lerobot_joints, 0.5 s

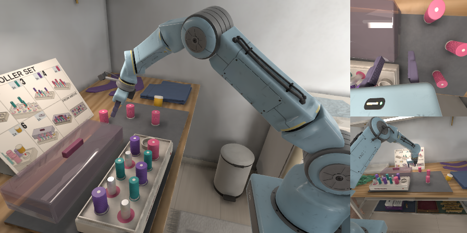R joints 16 52 -18 73 27 53 101, 702 -249 144, 38 9 -92, 24 -97 0, 55. Torso joints 526. Base. Camera 364 413 523, 13 -86 -50, -98 -19 7
{"j1.pos": 15.5, "j2.pos": 51.6, "j3.pos": -18.2, "j4.pos": 73.0, "j5.pos": 27.3, "j6.pos": 53.0, "j7.pos": 100.7, "grip.pos": 77, "t1.pos": 526.0, "forward.pos": 0.0, "left.pos": 0.0, "turn_left.pos": 0.0}

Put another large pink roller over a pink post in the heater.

{"j1.pos": 20.4, "j2.pos": 66.4, "j3.pos": -20.0, "j4.pos": 47.1, "j5.pos": 35.5, "j6.pos": 51.2, "j7.pos": 113.0, "grip.pos": 77, "t1.pos": 526.1, "forward.pos": 0.0, "left.pos": 0.0, "turn_left.pos": 0.0}
